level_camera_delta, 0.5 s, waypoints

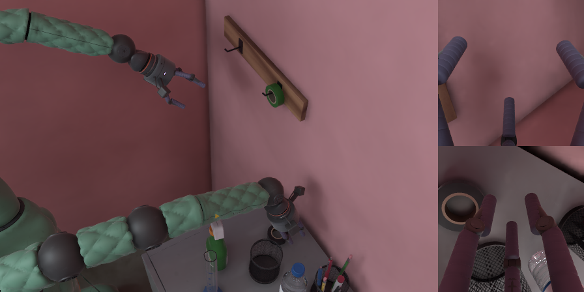R 217 1264 675, 38 93 -2, 92 -38 -6, 36. L -83 965 986, 75 66 1, -50 59 -63, 95. Camera 2156, -1 78 63, 100 1 0

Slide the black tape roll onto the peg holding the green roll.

R486494527501453498513 L500500500500500500500
